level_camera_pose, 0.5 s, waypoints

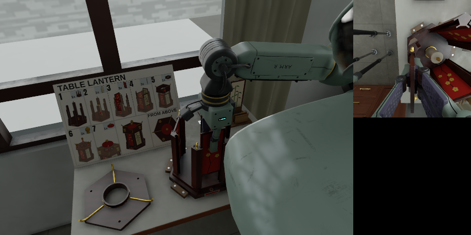R 76 455 454, 1 100 0, -29 0 96, 4. Base. Camera 653, -3 62 79, 100 4 0
R519614364501600500471500596004 B500500500

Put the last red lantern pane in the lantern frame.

R519627364500600500471500596000
